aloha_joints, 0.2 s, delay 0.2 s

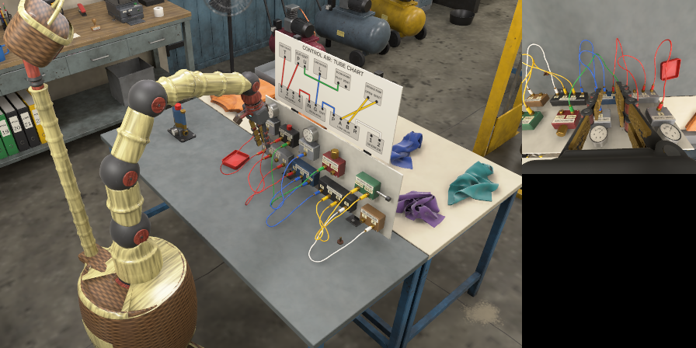R joints 5 3 23 85 -2 56 8, 644 -65 330, 23 -5 -97, 22 98 0, 26. Torso joints 169. Base. Camera -584 -1046 1394, 61 50 -61, 62 -78 -2
[0.093, 0.044, 0.403, 1.479, -0.039, 0.970, 0.142, 0.20, 0.169, 0.000, 0.000, 0.000]

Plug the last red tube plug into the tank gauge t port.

done
